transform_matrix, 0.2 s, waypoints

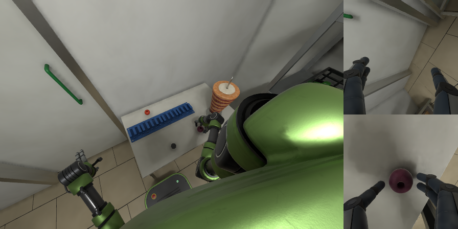R 378 -474 40, 0 1 -100, -93 -36 0, 67, tips 0 -43 145, 12 42 147, -12 42 147. L 478 335 182, 74 22 -64, -61 -18 -77, 126, tips 0 75 145, 12 -74 147, -12 -74 147. Base. Head -29 56. Camera 95 -35 922, 49 -27 -83, -48 -88 0
right matrix: 0.361 -0.933 0.000 0.378 -0.933 -0.361 0.006 -0.474 -0.006 -0.002 -1.000 0.040; gripper: 0.067; thumb: 0.000 -0.043 0.145; index: 0.012 0.042 0.147; middle: -0.012 0.042 0.147
left matrix: 0.278 -0.611 0.741 0.478 -0.960 -0.175 0.216 0.335 -0.003 -0.772 -0.636 0.182; gripper: 0.126; thumb: 0.000 0.075 0.145; index: 0.012 -0.074 0.147; middle: -0.012 -0.074 0.147
base: 0.000 0.000 0.000
head: -0.499 0.971

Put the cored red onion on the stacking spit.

right matrix: 0.360 -0.933 0.001 0.378 -0.933 -0.360 0.004 -0.474 -0.003 -0.002 -1.000 0.028; index: 0.012 0.041 0.147
left matrix: 0.279 -0.611 0.741 0.478 -0.960 -0.175 0.217 0.335 -0.003 -0.772 -0.635 0.182
